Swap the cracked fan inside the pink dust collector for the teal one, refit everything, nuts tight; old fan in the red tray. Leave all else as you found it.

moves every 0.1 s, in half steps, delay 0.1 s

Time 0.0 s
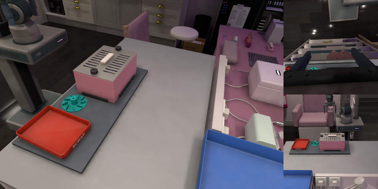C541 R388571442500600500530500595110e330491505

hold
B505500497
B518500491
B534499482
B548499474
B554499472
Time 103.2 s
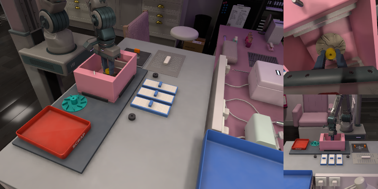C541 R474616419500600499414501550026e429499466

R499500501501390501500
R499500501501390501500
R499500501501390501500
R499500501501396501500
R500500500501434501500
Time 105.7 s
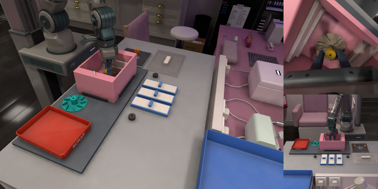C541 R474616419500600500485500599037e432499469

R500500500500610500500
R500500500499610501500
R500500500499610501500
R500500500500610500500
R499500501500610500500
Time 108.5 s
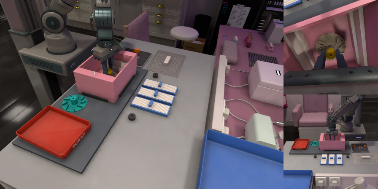C541 R474616419500600500446500416027e459513493

R500500500500412500500
R500500500500390500500
R501500501500390500500
R501500501501390499500e465478473
R501500501501390499500
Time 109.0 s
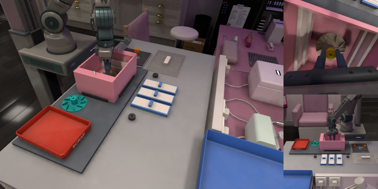C541 R474616419500600500513500401027e452508487

R501500501500390500500
R501500501501390499500
R501500501501390499500
R501500501501390499500
R500500503503390500500
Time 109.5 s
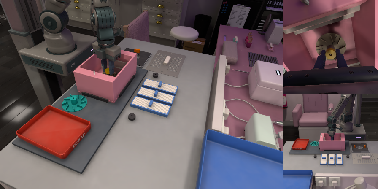C541 R474616418500600500590500457027e443503480

R500500503501390499500
R500500503501390499500
R500500503503390500500
R500500503503392500500
R500500503503392500500
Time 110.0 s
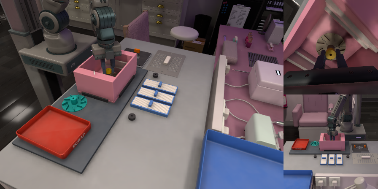C541 R474616418500600500586500552027e437500474

R500500503503390500500
R500500503503390500500
R499500501503390500500e490498488
R499500501501390501500
R499500501501390501500
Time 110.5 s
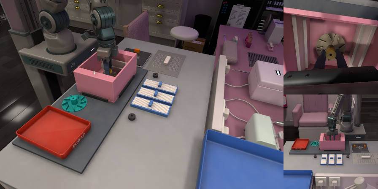C541 R474616418500600499504500600027e432499470

R499500501501390501500
R499500501501392501500
R499500501501392501500
R499500501501390501500
R500500500501390501500
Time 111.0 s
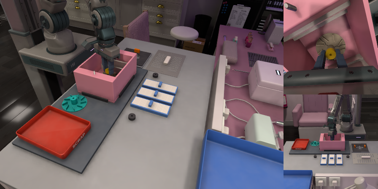C541 R474616419501600500419501559027e429499466

R500500500501390501500
R500500500501390501500
R500500500501390501500
R500500500500396500500
R500500500501434501500
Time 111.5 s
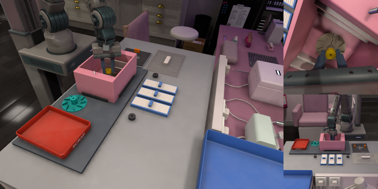C541 R474616419500600500410500456027e424499462

R501500501501474501500
hold
hold
R501500501500502500511
hold
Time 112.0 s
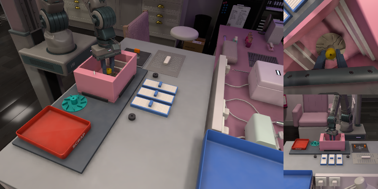C541 R474616419500600500421500438027e424499461

hold
R500500500501500501500
R499500499501508501500
R499500499500544500500
R500500500500584500500
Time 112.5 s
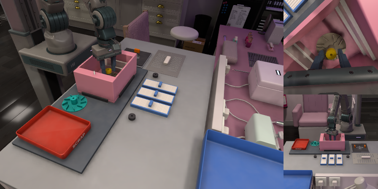C541 R475616419500600500420500440038e424499461

R499498501499606501500
R500500500499610501500e519500518
R500500500500610500500
R500500500500610500500
R499500499500610500500
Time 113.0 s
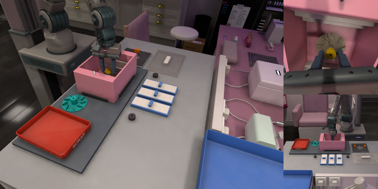C541 R474616419500600500405500533038e428499466

R500500500499610501500
R500500500500610503500
R500500500501610501500
R500500500500610500500
R500500500499610501500
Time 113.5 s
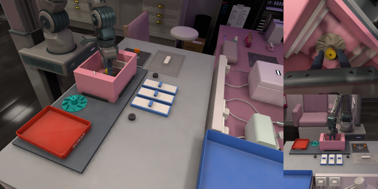C541 R474616419500600500466499594038e431499468

R500500500499610501500e520504519
R500500500500610500500
R500500500500610500500
R500500500500610500500
R500500500500608500500
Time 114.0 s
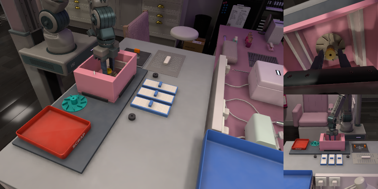C541 R474616419500600500560500580038e435500473

R500500500500608500500
R500500500499610501500
R500500500499610501500e528510526
R500500500500610500500
R500500500500610500500
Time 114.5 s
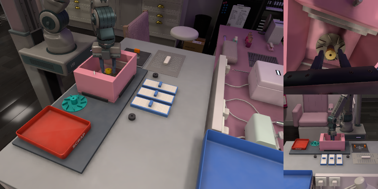C541 R474616419500600500600500494038e440501478

R499500499500610500500
R500500500500610500500
R500500500500610500500
R500500500499610501500e539524532
R500500500500608503500
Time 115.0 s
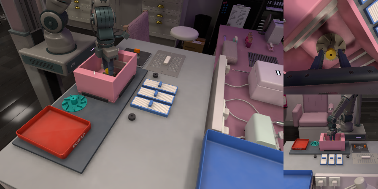C541 R474616419500600500550500413038e447505484

R500500500500608500500
R499500499500610500500
R499500501500604500500
R501500501499566501500
hold
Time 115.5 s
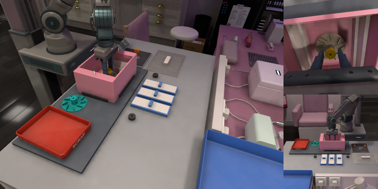C541 R475616419500600500450500413038e459513493

R499500499500504500500
R499500499500500500463
R500500500
hold
hold
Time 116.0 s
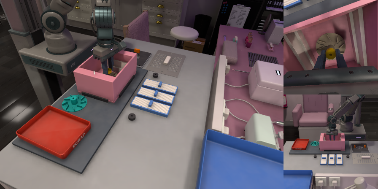C541 R474616419500600500446500416025e459513493

hold
hold
R500500500501456499500
R500500500501412499500e470476477
R500500500501390499500
R501500501501390499500
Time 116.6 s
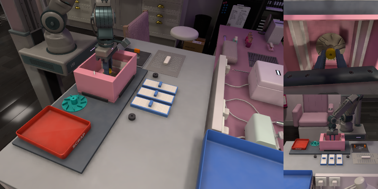C541 R474616419500600500483500401025e456511491

R501500501501390499500
R501500501501390499500
R501500501501390499500
R501500501501390499500
R501500501503390500500
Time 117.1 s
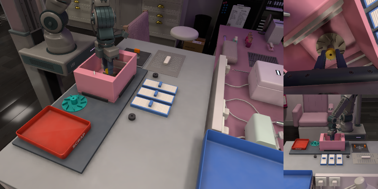C541 R474616418500600500573500432025e446504483

R501500501503390500500
R500500503503390500500
R500500503503390500500
R500500503503390500500
R500500503503390500500e485494483
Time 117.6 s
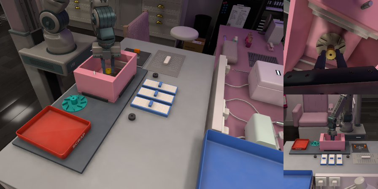C541 R474616418500600499597500524025e438501476

R500500503503390500500
R500500503503390500500
R500500503503392500500
R500500503503392500500
R500500503503390500500
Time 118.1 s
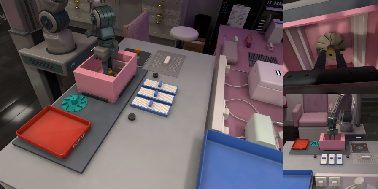C541 R474616418500600499533501594025e434499472

R499500501501390501500
R499500501503390503500
R499500501503390503500
R499500501501390501500
R499500501501390501500
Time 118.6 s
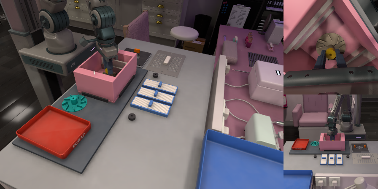C541 R474616419501600499439501580025e429499468

R499498501501390501500
R500498500501390501500
R500498500500390500500
R500498500500390500500e493500493
R500496500500392500500
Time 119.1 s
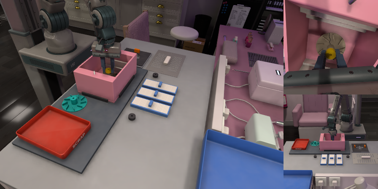C541 R474615419500600500400500493025e426499464

R500498500500398500500
R499498499501434499500
hold
R500500500500496500500
hold
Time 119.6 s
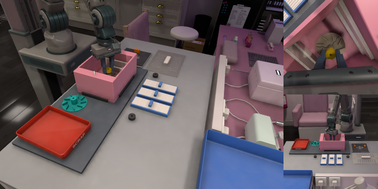C541 R474615418500600501421500439025e424498462

hold
R501476501
R501450501500502500500
R501420501500506500500
R500406497500510500500
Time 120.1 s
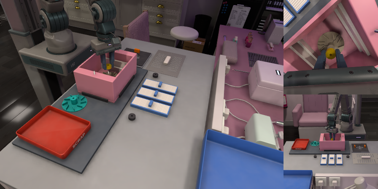C541 R474608419500600500421500439025e422497464

R504416487500514500500
R509440473500514500500
R520470444501514501500
R528490419500514500500
R533502402500514500500
